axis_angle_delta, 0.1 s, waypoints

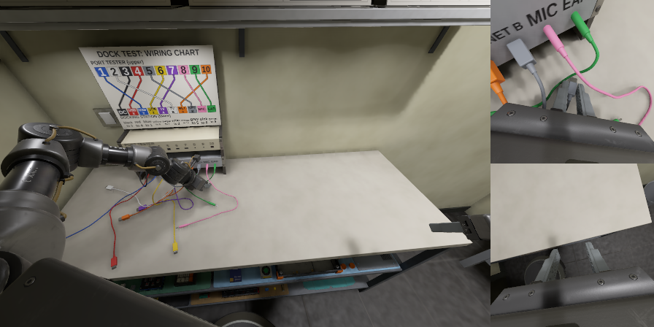R 473 -400 244, 41 14 -90, 34 -94 1, 50. L 582 351 26, 50 -21 -84, -39 -92 -1, 16. Base. Camera 129 24 656, 70 21 -69, 29 -96 0

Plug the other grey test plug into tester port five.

right position: 0.0 -0.1 0.0; rotation: -0.56 -0.47 -0.68 0.2
left position: 0.0 -0.1 0.0; rotation: -0.33 0.09 0.94 0.7; gripper: 1.3
base: 0.0 0.0 0.0
